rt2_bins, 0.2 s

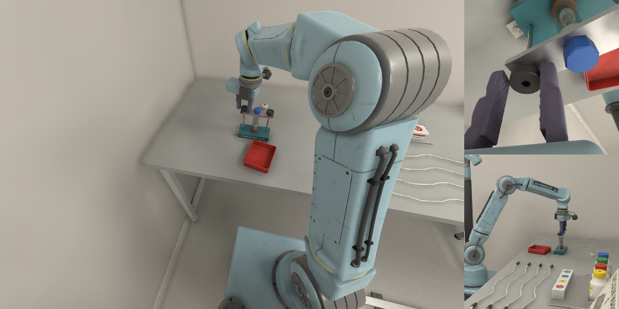R 497 244 125, 0 -1 -100, -29 -96 1, 30. Camera 13 200 489, 60 12 -79, 20 -98 0

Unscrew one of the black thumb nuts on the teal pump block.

0 128 128 128 128 127 127 114
